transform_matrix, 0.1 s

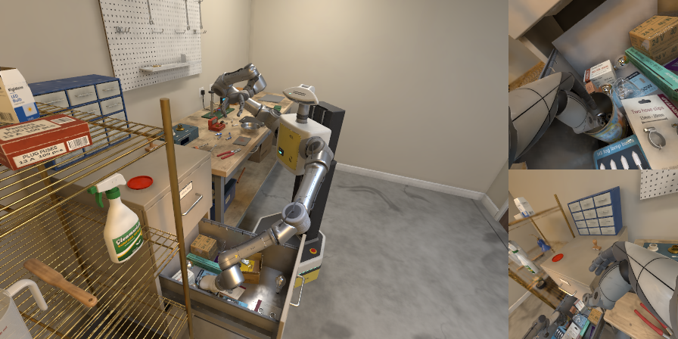R 458 -32 1210, 38 67 -64, 86 -50 -1, 49, tips 13 18 134, 25 83 136, 7 84 135, -11 84 131. L 713 396 526, -1 -9 -100, -76 65 -6, 7, tips 16 -34 134, 17 -66 135, 7 -47 80, -11 -44 71. Camera 886 1086 1578, -40 -77 -49, -90 42 6
right matrix: 0.327 0.864 0.383 0.458 0.551 -0.504 0.665 -0.032 0.768 -0.006 -0.641 1.210; gripper: 0.049; thumb: 0.013 0.018 0.134; index: 0.025 0.083 0.136; middle: 0.007 0.084 0.135; ring: -0.011 0.084 0.131
left matrix: -0.652 -0.759 -0.007 0.713 -0.755 0.649 -0.093 0.396 0.075 -0.055 -0.996 0.526; gripper: 0.007; thumb: 0.016 -0.034 0.134; index: 0.017 -0.066 0.135; middle: 0.007 -0.047 0.080; ring: -0.011 -0.044 0.071

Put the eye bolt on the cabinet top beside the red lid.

right matrix: 0.328 0.864 0.383 0.458 0.550 -0.504 0.666 -0.032 0.768 -0.008 -0.640 1.209; middle: 0.006 0.084 0.135
left matrix: -0.649 -0.761 -0.005 0.713 -0.757 0.647 -0.090 0.396 0.072 -0.055 -0.996 0.518; index: 0.017 -0.067 0.135; middle: 0.007 -0.047 0.081
